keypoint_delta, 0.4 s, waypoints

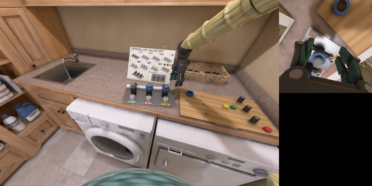R 263 411 616, 0 100 -1, 20 -1 -98, 70. Base. Camera 558, 0 65 76, 100 0 0

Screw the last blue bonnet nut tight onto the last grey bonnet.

R525505500448500469552500531 B500500500
